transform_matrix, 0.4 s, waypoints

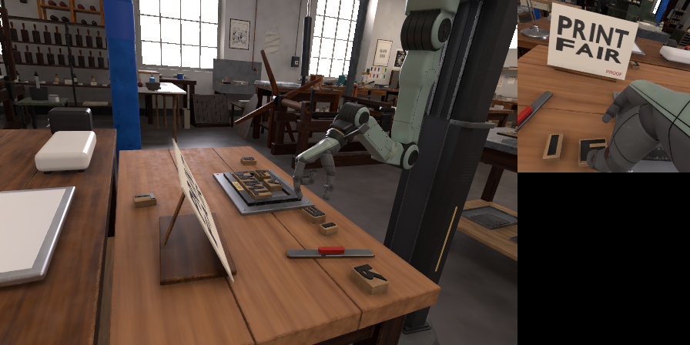R 481 173 75, 6 38 -92, 98 -20 -1, 35, tips 19 19 149, 20 93 150, 8 52 89, -13 48 80. Base. Camera 860 877 403, -28 -90 -34, -96 27 8
matrix: 0.188 0.980 0.063 0.481 0.904 -0.198 0.379 0.173 0.384 -0.014 -0.923 0.075; gripper: 0.035; thumb: 0.019 0.019 0.149; index: 0.020 0.093 0.150; middle: 0.008 0.052 0.089; ring: -0.013 0.048 0.080
base: 0.000 0.000 0.000

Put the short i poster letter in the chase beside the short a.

matrix: -0.160 0.982 -0.098 0.466 0.899 0.186 0.396 0.233 0.407 -0.025 -0.913 0.073; gripper: 0.034; index: 0.019 0.094 0.150; ring: -0.013 0.049 0.079
base: -0.001 0.000 0.000
